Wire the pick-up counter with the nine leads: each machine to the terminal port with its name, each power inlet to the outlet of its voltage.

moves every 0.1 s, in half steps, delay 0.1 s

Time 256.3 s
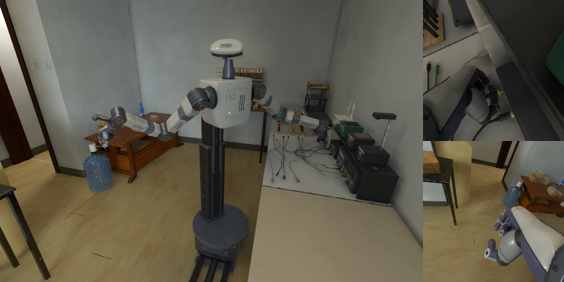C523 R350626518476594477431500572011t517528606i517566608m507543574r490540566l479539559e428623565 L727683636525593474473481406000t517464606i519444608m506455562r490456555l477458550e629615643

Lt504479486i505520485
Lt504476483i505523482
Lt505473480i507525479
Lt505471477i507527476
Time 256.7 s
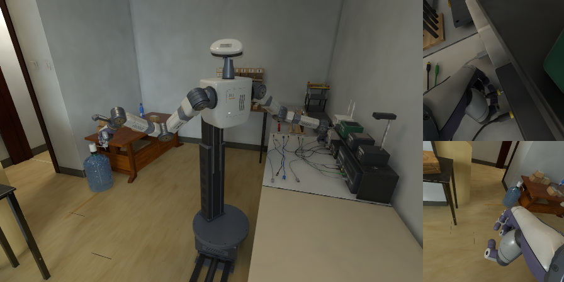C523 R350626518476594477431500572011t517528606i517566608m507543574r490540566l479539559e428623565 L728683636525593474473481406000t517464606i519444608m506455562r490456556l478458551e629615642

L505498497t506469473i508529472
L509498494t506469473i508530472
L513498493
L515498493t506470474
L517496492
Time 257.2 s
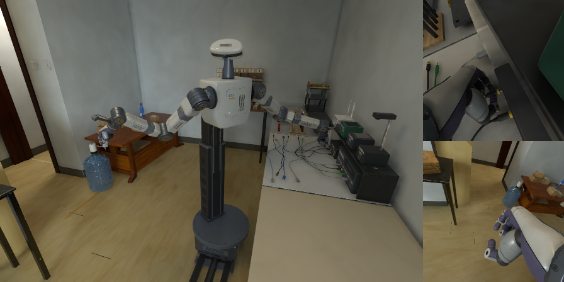C523 R350626518476594477431500572011t517528606i517566608m507543574r490540566l479539559e428623565 L728683635525593474473481406000t516462606i518442608m506455562r490456556l478458551e630615641

L519496492
L519498492
L517498492
hold
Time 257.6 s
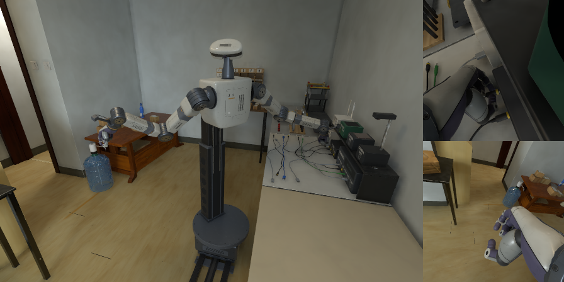C523 R350626518476594477431500572011t517528606i517566608m507543574r490540566l479539559e428623565 L729683635525593474474481405000t514461605i518442609m506455562r490456556l478458551e631615640

hold
L518498490
L522498489
hold
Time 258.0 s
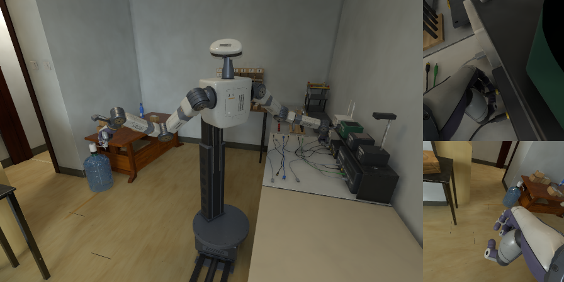C523 R350626518476594477431500572011t517528606i517566608m507543574r490540566l479539559e428623565 L729683635525594475474481405000t513461605i518441608m506455562r490456556l478458551e632615639

hold
hold
L520498488
L522496485
hold
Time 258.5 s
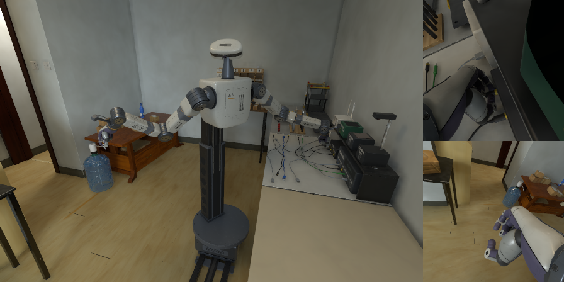C523 R350627518476594477431500572011t517528606i517566608m507543574r490540566l479539559e428623565 L730683635525594475474481405000t512460605i518441609m506455562r490456556l478458551e632615639

hold
L514496491
hold
hold
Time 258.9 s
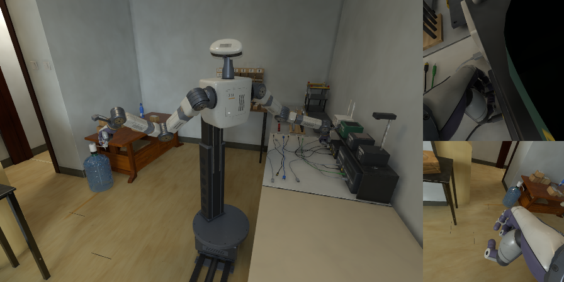C523 R350626518476594477431500572011t517528606i517566608m507543574r490540566l479539559e428623565 L731683634525593475474481405000t512460605i518441609m506455562r490456556l478458551e633615638

L509496494
L505498495
L500498498
L496498499
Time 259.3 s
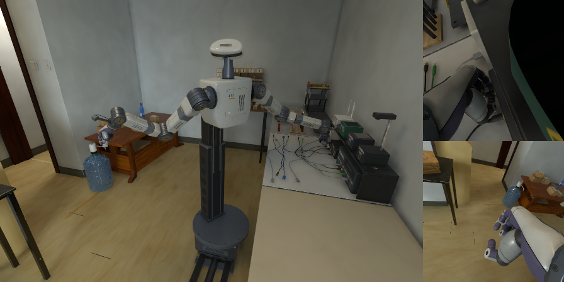C523 R350626518476594477431500572011t517528606i517566608m507543574r490540566l479539559e428623565 L731683634525593474474481405000t513460605i518441609m506455562r490456556l478458551e632615639

hold
hold
hold
Lt504484489i504520488
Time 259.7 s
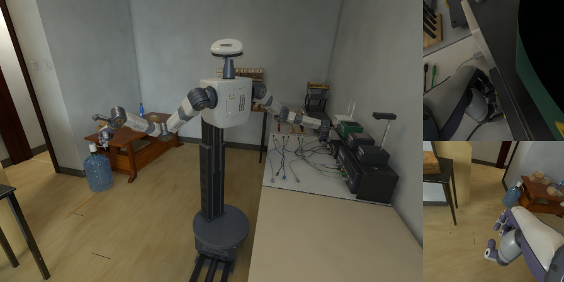C523 R350626518476594477431500572011t517528606i517566608m507543574r490540566l479539559e428623565 L730683634525593474473481406000t515460605i518441609m506455562r490456556l478458551e631615640

Lt499500500i500501500
Lt500502500i500498500
Lt500504500i499496500
Lt501509500i499493498m500501503r500501502l500501501
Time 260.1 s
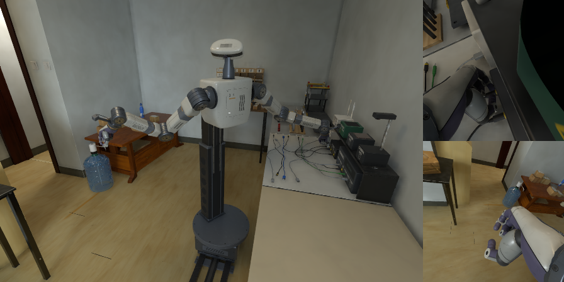C523 R350626518476594477431500572011t517528606i517566608m507543574r490540566l479539559e428623565 L730683634525593474473481406000t514462606i518439609m506455562r490456556l478458551e631615640

Lt502509500m500501506r500502506l501502505
Lt502505501i500497499r500501504l500501504
Lt502501501i500502500m500500506r500503504l501502504
Lm500500506r500501504l501501504
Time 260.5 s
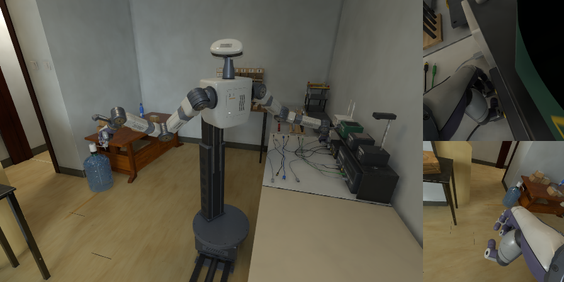C523 R350626518476594477431500572011t517528606i517566608m507543574r490540566l479539559e428623565 L730683634525593474473481406011t516470606i517433608m506456568r490458561l478460555e631615640

Lt501500500r500501504l501501504
Lm500500503r500500502
Lr500500502
hold
